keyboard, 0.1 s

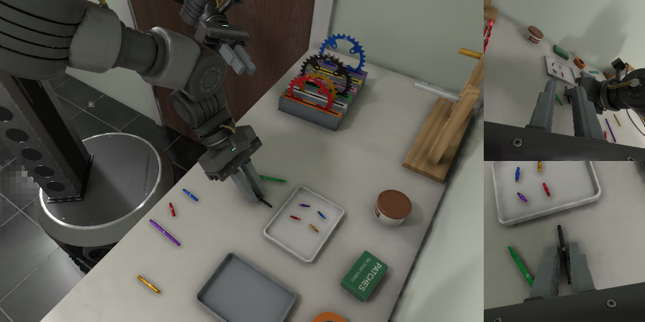R 8 579 390, 46 80 -39, -65 0 -76, 13. L -8 454 616, 48 17 -86, -74 -44 -51, 20. Camera 594, -2 78 63, 100 3 0

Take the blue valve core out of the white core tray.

R> d2 r5 L> k3 q1 j5
